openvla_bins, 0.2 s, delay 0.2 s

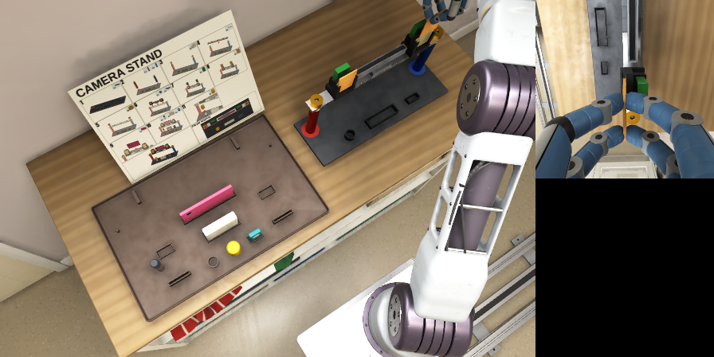R 390 -378 986, -1 34 94, -54 -80 28, 0, tips 18 -7 146, 18 7 146, -18 7 146, -18 -7 146. Camera 1097, 0 -34 -94

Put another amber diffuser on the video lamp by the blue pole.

127 130 129 131 134 126 1 128 128 128 128 128 128 128 128 128 128 128 128
